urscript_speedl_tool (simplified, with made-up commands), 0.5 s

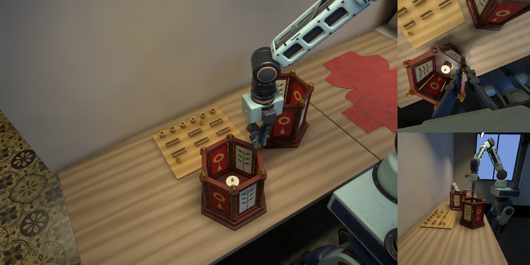R 115 730 597, 0 100 1, 95 0 32, 14. Base. Camera 984, -7 75 66, 100 10 0

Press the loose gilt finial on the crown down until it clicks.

speedl(in_tool([0.001, -0.002, -0.009, 0.00, 0.01, 0.00]), a=5)
rq_move(237)
set_base([0.000, 0.000, 0.000])
